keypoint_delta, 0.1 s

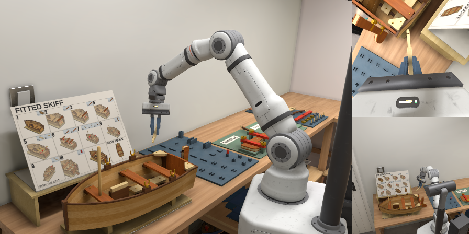R -69 503 1357, -2 94 -33, -100 0 6, 11. Camera 698, 1 30 95, 100 -4 0

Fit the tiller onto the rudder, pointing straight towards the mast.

R495493484503501503524500496
